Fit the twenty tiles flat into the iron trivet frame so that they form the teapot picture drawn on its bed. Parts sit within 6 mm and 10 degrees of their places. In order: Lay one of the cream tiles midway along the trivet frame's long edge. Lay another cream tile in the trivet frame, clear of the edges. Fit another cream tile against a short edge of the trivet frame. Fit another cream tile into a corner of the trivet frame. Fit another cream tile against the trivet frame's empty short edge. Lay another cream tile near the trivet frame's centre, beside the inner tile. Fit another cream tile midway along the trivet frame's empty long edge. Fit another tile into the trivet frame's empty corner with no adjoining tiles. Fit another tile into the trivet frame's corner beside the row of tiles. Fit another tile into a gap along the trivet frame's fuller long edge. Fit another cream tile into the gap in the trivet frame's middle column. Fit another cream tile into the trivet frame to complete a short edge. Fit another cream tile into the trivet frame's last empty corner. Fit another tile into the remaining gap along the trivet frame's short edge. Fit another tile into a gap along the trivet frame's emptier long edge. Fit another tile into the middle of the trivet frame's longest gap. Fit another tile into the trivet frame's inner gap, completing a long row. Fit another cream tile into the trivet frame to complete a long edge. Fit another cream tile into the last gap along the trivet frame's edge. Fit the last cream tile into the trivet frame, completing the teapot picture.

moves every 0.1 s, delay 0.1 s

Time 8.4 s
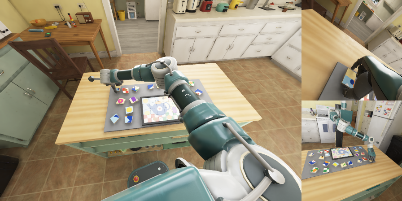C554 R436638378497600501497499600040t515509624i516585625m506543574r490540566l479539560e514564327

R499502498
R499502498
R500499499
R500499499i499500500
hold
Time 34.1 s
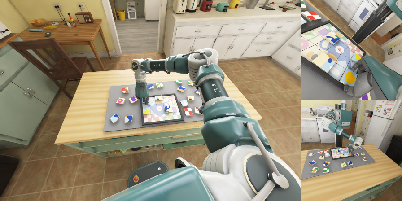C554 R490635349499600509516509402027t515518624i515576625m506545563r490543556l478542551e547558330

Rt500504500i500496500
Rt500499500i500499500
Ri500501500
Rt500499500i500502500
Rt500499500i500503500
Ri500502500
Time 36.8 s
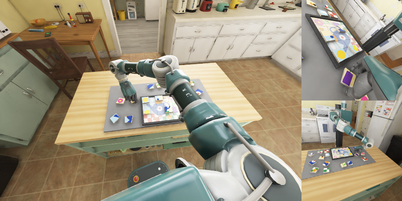C554 R469637352499600500555501417034t515513624i515581625m506543574r490540566l479539559e515563328

Rt500504500i500496500
Rt501507499i501494499m500500497r500500497l500500498
Rt501507499i501493499
Rt501509499i501491499m500500497r500500497l501500497
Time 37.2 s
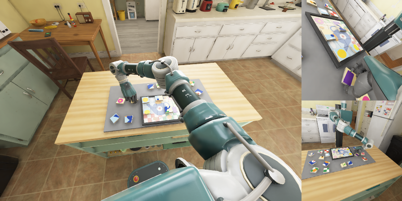C554 R469638352499600501555501417025t515519624i515575625m506543572r490540564l479539558e514564327

R499495499t500509499m500500497r500500497
R499486499i500491498m500500497l501501498
R503481497500496500500m500500497r500500497l500500498
R510482495500489500500m500500497l500500498
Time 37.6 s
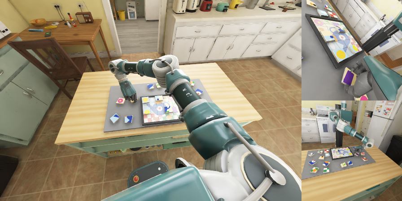C554 R469634352499600501555501417025t515519625i515574625m506543568r490540561l479540555e515563328

R519487493500480499500i501491499m500500497r500501497l500500498
R526492492500471499500
R531496491500465500500m500500497r500501498l500501498
R533498490500462500500
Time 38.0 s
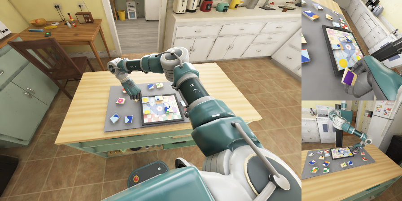C554 R477630349499600501579501438025t515519625i515574625m506543565r490541558l479540553e522557330

R534499490500461500500m500501498r500501498l500501498e529482503
R534500489500460499500e531482501
R535499489500461499500e533481499
R535499489500461499500m500501500r499502499
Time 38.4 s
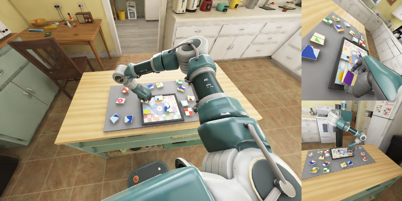C554 R491629346499600501599501490025t515519625i515574625m506544563r490542556l478541551e535549331

R534499490500461499500
R534499489500460500500
R535499489500460500500
R535499489500461499500e554494486
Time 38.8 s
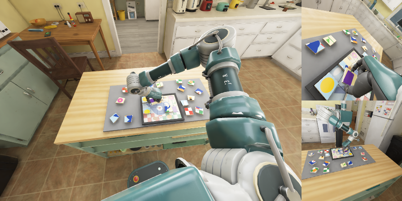C554 R505629342499600500590501544026t515519625i515574625m506545563r490543556l478541551e551541329

R534500489500461499500e564509480
R534500489500461499500e575520470
R535500489500460500500e583527455
R535500489500460500500e584529440
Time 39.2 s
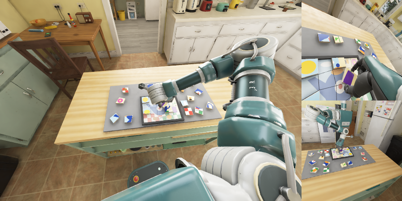C554 R519629338499600499553501585026t515519625i515574625m506545563r490543556l478541551e576544321

R534500490501462500500
R533501491501464500500e565517423
R527501492501469500500e547511429
R521502494501476500500
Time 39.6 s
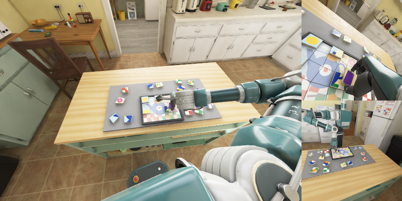C554 R532629334499600500503500600026t515519625i515574625m506545563r490543556l478541551e606552295

R512502496500485500500
R506502498
hold
hold
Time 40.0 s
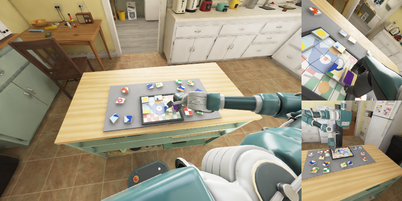C554 R537630333499600500484500599026t515519625i515574625m506545563r490543556l478541551e614555280

hold
R498500499500499501500
R497502499500498501500t499509498
R497506499
R498509499
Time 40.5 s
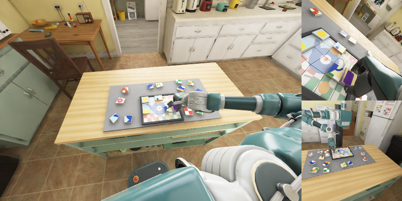C554 R536631333498600500483500599026t515519625i515574625m506545563r490543556l478541551e615555280

R499510499
R499508499
R499504499
hold
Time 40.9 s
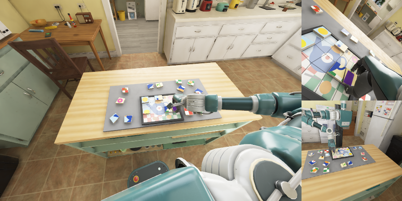C554 R536635333498600500483500599026t514519624i515574625m506545563r490543556l478541551e614555282

hold
hold
Rt501505500i501495500
Rt501500500i500499500
Rt500499500i500501500
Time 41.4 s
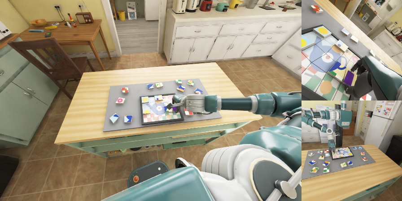C554 R536635333498600500483500599026t514519624i515575626m506545563r490543556l478541551e613555282

Rt500499500i500502500
Rt500498500i500502500
Ri500502500
Rm500500501
Rm500499505r500499502l501498503
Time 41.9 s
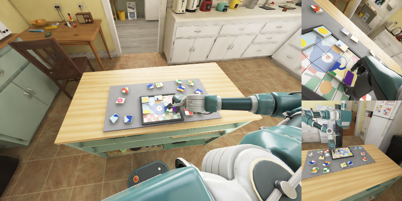C554 R536635333498600500483500599030t514516624i515577626m506545563r490543556l478541551e613555282

R499496499m500498507r500498506l501498505
R499490499t501500500m500498508r500498504l500499504
R505485503501503500500t501498500i500502500m500500506r500499506l500500502
R515485510500508500500r500499505l500500502
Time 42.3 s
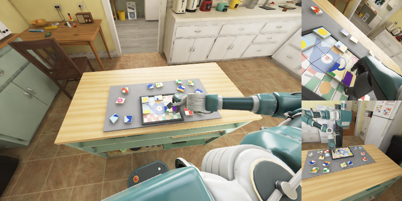C554 R536633333498600500483500599029t514516624i515578626m506543571r490541561l478539555e614555281

R527489518500515500500m500501502r500499505
R537494527500521500500r500500502
R545498533500526500500m500500501r500500501l501500502
R549499536500528499500
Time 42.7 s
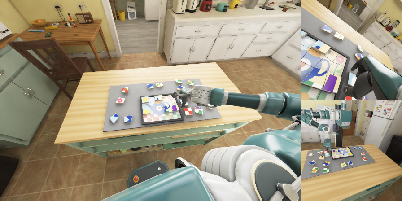C554 R548629343498600500506500600033t515514624i515580626m506544574r490540565l478539557e616556277

R550499536500529499500
R551499536500529499500l500500501
R549500535500529499500
R546501533501527499500
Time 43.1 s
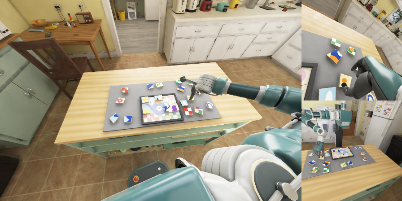C554 R569629358498600500546501589033t515514624i515580626m506544574r490540566l478539559e615555278

R538504528501522499500
R529506521501517499500
R518506512500511499500
R508503504
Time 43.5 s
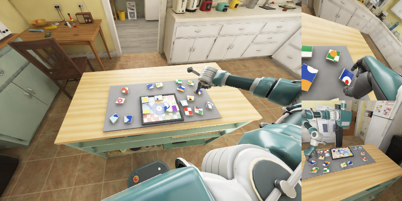C554 R584631369499600501569500572033t515514624i515580626m506544574r490540566l478539559e612554285

hold
R499499499
hold
R498502499
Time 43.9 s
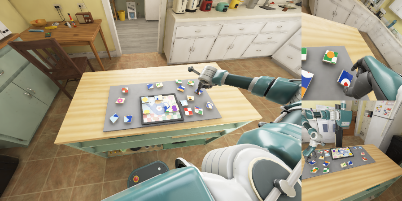C554 R585632370499600500571500570033t515514624i515580626m506544574r490540566l478539559e611554286

R498507499
R498511499
R499512499
R499509499t500506500i500495500
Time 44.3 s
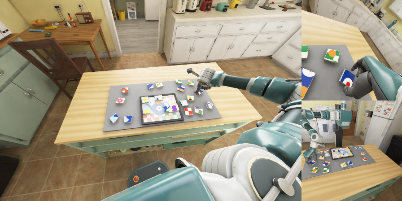C554 R584635370499600500571500571033t515514624i515580626m506544574r490540566l478539559e611555288

Rt500510500
Rt500505500i500494500
Rt500499500i500494500
Rt500502499i501494499
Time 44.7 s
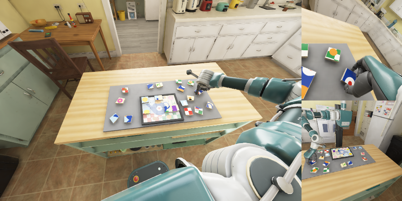C554 R584637370499600500571500571025t515519625i514576626m506544574r490540566l478539559e610555288

Rt501508499i502492499m500500497r500500497l501500498
R500494499t501511498
R500486499t501511499i501492499m500500497r500500497l501501497
R494481496501505500500m500500497r500500497
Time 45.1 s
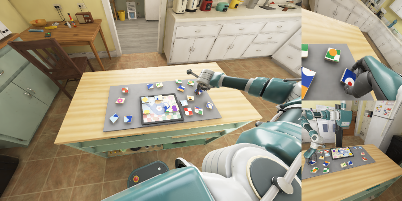C554 R585636370499600500571500571025t515519624i516574626m506544571r490540564l479539557e610555288

R486482491501513500500i500491498m500500497l501500498
R474486486500522500500m500500497r500500497l500500498
R465492481499530500500
R458496477499536500500m500500497r500501497l500500498
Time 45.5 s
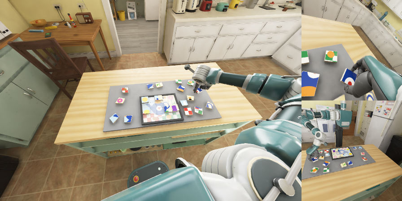C554 R578630366499600501584500554024t515519625i515574625m507544568r490540561l479540555e609554290

R455499475500540499500e468498542
R453499474500542499500m500500497r500501497l500501498e464499541
R453499473499543500500e463502537
R453500473499543500500m500501498r500501498
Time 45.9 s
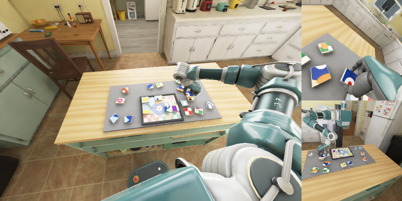C554 R560629356500600502600500501024t515519625i515574625m507544565r490541558l478541552e597554306

R453500473499542500500m500501498l500501499e467501527
R453500473499542500500
R453499473500543501500r500502499e473494519
R454500472500543501500e478497514
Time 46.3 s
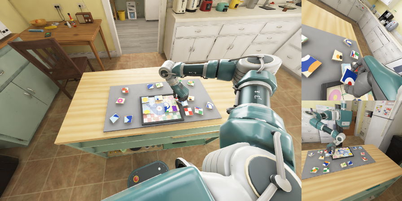C554 R542629346500600501584500445025t515519625i515574625m507545563r490542556l478542551e584555317

R454499474500543501500e483502510
R455500474499541501500e488507507
R457501476499539501500
R464502479500533501500
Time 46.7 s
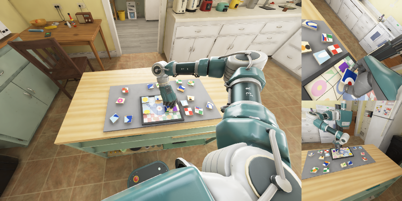C554 R526629337500600501546501411025t515519625i515574625m507545563r490543556l478542551e577554321

R472502484500526501500
R482503489500516501500
R491501494499508501500
R497500498
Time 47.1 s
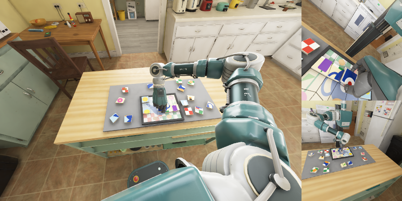C554 R515630330500600500510500400025t515519625i515574625m507545563r490543556l478542551e576556321

hold
hold
R500502499502500502500
R501504500503500503500
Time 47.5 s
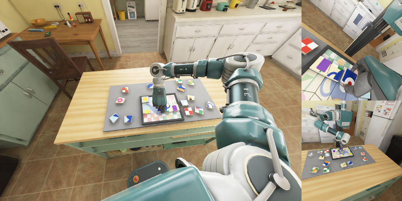C554 R514630330499600500509500400025t515519625i515574625m507545563r490543556l478542551e576556321

R501506499
R500508499
R499509499
R499508499
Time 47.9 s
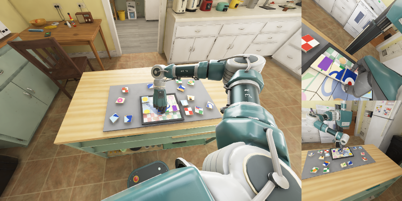C554 R514633330497600502509502400025t515519625i515574625m507545563r490543556l478542551e578557321

R500505499
hold
hold
R499499499500499500500
R499500498t501507499i501493499
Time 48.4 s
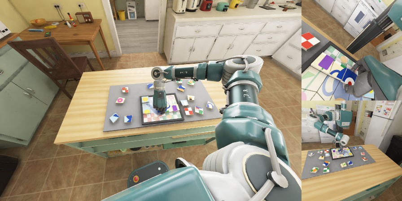C554 R515634330497600502509502400025t515520625i515574625m507545563r490543556l478542551e577558321

Rt500502500i500498500
Rt500499500i500501500
Rt500499500i500502500
Rt500499500i500502500
Rt500498500i500503500
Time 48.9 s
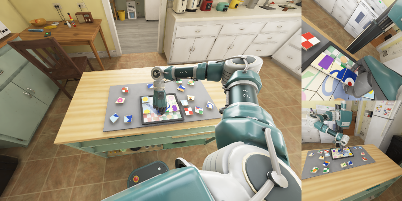C554 R514634330496600502509502400028t515517625i515576625m507545563r490543556l478542551e577558321

hold
Ri500503500
R500498499i500503500
R500493499i500503500
R502487499500498500500t500497500i500503500m500499502r500499502l500499501
R512485499500492499500t500496500m500499506r500498504l501498503
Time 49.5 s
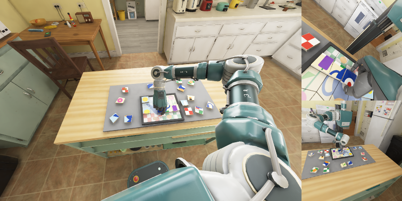C554 R515633330497600502510502400031t515516625i515579625m507545563r490543556l478542551e577558321

R524487499501485499500r500496505l501498506
R540491499501476499500m500500506r500498506
R551495499500470499500m500500506e522492486
R559498498500465498500r500501503l500500502e527492481
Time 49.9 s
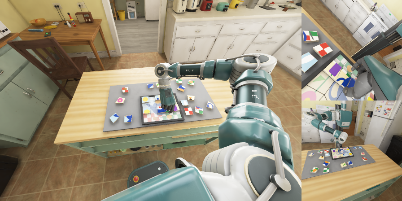C554 R527628330497600502534503406035t515512625i515581625m507544570r490540562l479540557e582555318

R562499498500463498500m500500503r500500502l500500502e530494476
R563500498500462498500r500500502e534496471
R563500499500462498500r500500502
R560501499500464498500
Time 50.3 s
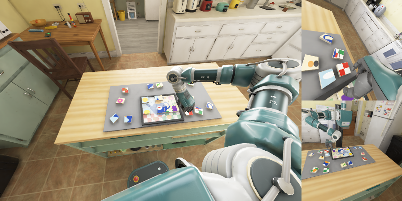C554 R552629330498600501576502435035t515512625i515581625m507544574r491540565l478540559e594553309

R555503498500468498500
R543506498500474498500
R530508499500481499500
R515506500501490499500
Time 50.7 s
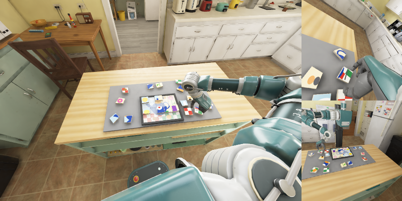C554 R572631330499600500596501472035t515512625i515581625m507544574r490540566l478540559e607554294

R505502499
hold
R500499499500500500500
hold
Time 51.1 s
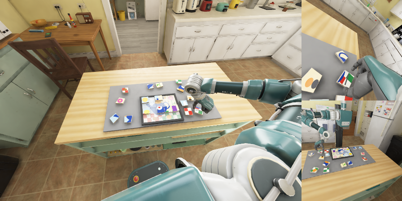C554 R574632330499600501597501477035t515512625i515581625m507544574r490540566l478540559e609554290

hold
R499505499
R498511499
R499513499
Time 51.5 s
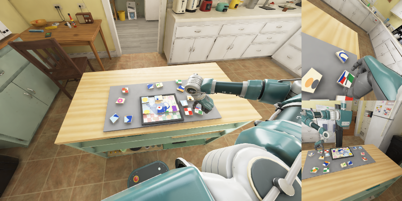C554 R574634330499600500597501477035t515512625i515581625m507544574r490540566l478540559e609554290

R499511499t500503499i500497500
Rt500508499i500495500
Rt500510500
Rt500504500i500495500
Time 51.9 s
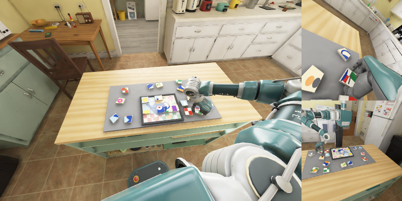C554 R574638330499600500597501477029t515517624i515577625m507544574r490540566l478540559e608555292

Rt500499500i500498500
Rt500503499i501493499m500500499r500500499
R499498499t500507499i501491499m500500497r500500497l501500497
R499491499t501508499i501493499
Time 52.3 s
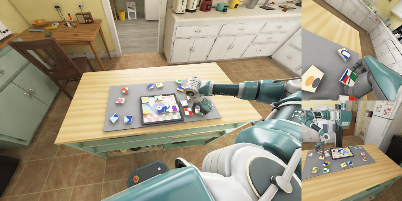C554 R574638330499600500597501477027t515517624i515575625m507544573r490540565l479540559e608555292

R497483499500499500500t501509499i501492499m500500497r500500497
R487481497500496500500t501510499m500500497r500500497l500500498
R474484494500493500500m500500497l500500498
R459490492500490499500m500500497r499500497l500500498
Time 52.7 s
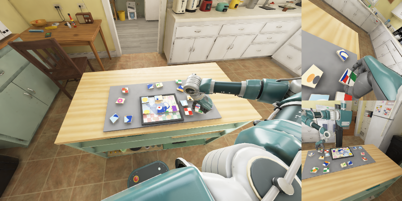C554 R571632330499600500598501480026t515518624i515575625m507544569r491540561l479540555e609555291

R449495490500487499500m500500497r499500497l500501498
R442498488500485500500e468496541
R439499488500485501500m500500497r500501498l500501498e460495543
R438499488500485500500
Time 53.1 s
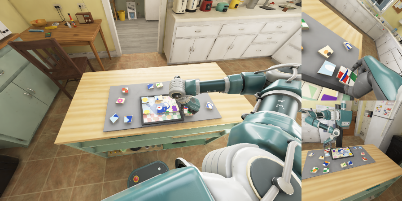C554 R550630326500600501600500499026t515518624i515575625m507544566r490540558l478541553e599554303

R438500487500484500500
R441500487500485501500m500501498r500501499l500501499
R447501488500486501500
R458502491500489501500
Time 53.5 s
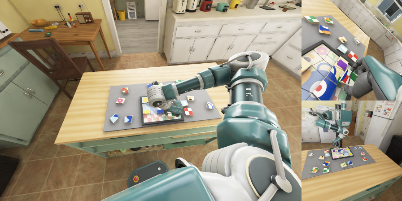C554 R527630321500600501598500520027t515518624i515575625m507544563r490541557l478542552e579555320

R470502493500492500500r500501499
R485501496
R495500498
R500500499500500501500
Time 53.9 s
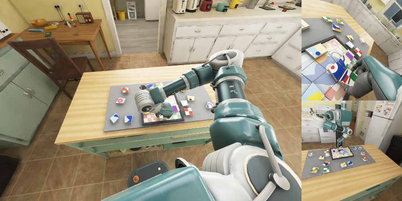C554 R516631319500600501596500529027t515518624i515575625m507545562r490542556l478542551e566557326

hold
hold
R500501499
R500503499500501501500e499494500
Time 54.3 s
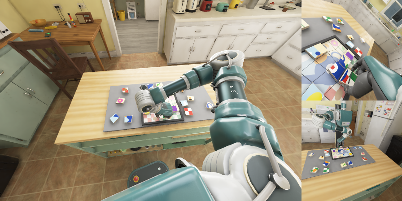C554 R516631319499600501596501530027t515518624i515575625m507545562r490542556l478542551e566557326

R500507499e497493501
R500508499e498496501
R500509499e498503500
R500507499e500503500
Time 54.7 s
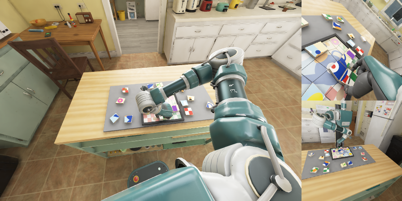C554 R517633319498600500596502529027t515518624i515575625m507545562r490542556l478542551e565555327

hold
hold
R499500499
hold
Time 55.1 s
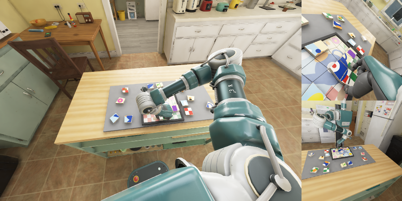C554 R517635319498600500596502529027t515518624i515575625m507545562r490542556l478542551e564556327

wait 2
Rt500504500i500496500
Rt500499500i500499500
Ri500501500
Rt500498500i500502500
Ri500502500
hold
R499496499t500499500m500499502r500499502l500499501e498495500
R499489499m500499506r500499504l501498503
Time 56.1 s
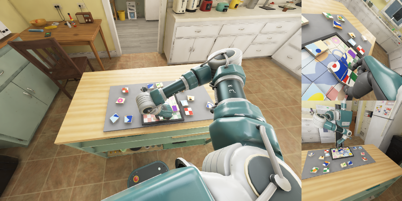C554 R517635319498600500596502529031t515516624i515578625m507545562r490542556l478542551e564556327

R493485502501497500500t500497500i500502500m500500507l501498506
R482485506500491500500t500498500m500500506r500499506l500500504e484479505
R467489513500484500500i500502500m500500506l500500502e470480508
R454493519500479499500r500499505l500500502
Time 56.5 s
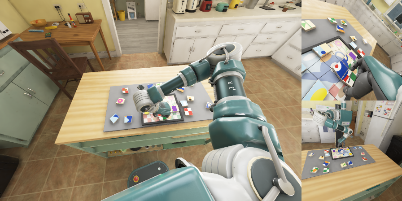C554 R512631321498600500593502536033t515514624i515580625m507544570r490541562l478540556e561552328

R447497522501475499500r500500502
R443498524501472500500m500500501r500500502
R441499525500471500500l500500501
R440499525500471500500
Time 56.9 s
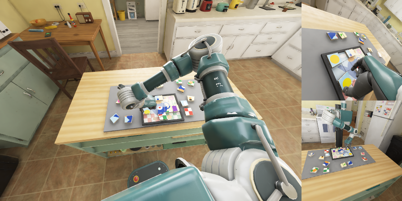C554 R491629330499600500574501567033t515513624i515580625m507544574r490540566l478540558e545547331

R439499525501471501500
R439500525501471501500l501499501
R442501525501472500500
R445502524501473500500
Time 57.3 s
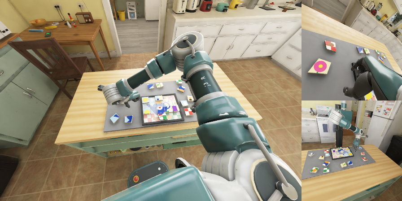C554 R466629341500600500542500591033t515513624i515580625m507544574r490540566l479539559e530546331

R454505520500477501500m500500501
R465508515500483501500
R479507509501489501500
R491504503
